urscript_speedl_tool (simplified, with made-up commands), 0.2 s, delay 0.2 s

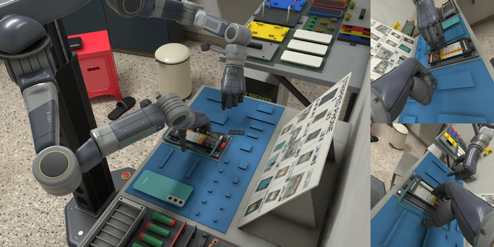R -21 782 788, 0 100 0, 46 0 89, 74, tips 16 4 126, 21 92 126, 4 94 125, -13 94 122, -28 92 108. L 96 780 931, -9 99 -4, 12 5 99, 0, tips 21 -44 81, 18 -48 124, 6 -44 74, -10 -40 66, -22 -39 60. Base. Camera 834, -3 67 74, 100 5 0

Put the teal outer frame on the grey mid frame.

right: speedl(in_tool([0.003, 0.056, 0.054, 0.00, 0.00, 0.00]), a=5)
right: rq_move(97)
right: set_thumb([0.000, 0.005, -0.002])
right: set_index([0.000, 0.000, 0.000])
right: set_middle([0.000, 0.000, 0.000])
right: set_ring([0.000, 0.000, 0.000])
right: set_little([0.000, 0.000, 0.000])
left: speedl(in_tool([0.000, 0.002, 0.000, 0.00, 0.00, 0.00]), a=5)
left: rq_move(255)
left: set_thumb([0.000, 0.000, 0.000])
left: set_index([0.000, 0.000, 0.000])
left: set_middle([0.000, 0.000, 0.000])
left: set_ring([0.000, 0.000, 0.000])
left: set_little([0.000, 0.000, 0.000])
set_base([0.000, 0.000, 0.00])
